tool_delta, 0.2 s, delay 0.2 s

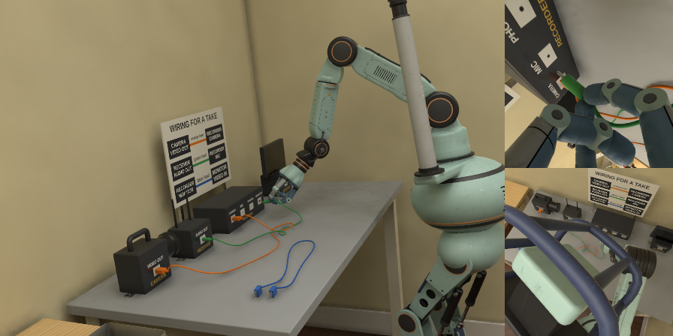R 9 507 1878, -73 66 -18, 46 28 -84, 13, tips 0 27 100, 8 -1 140, -8 0 140. Base. Camera 587, -2 20 98, 99 12 0

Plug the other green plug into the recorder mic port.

R491504535507485492487t500500499i488500493m513498493
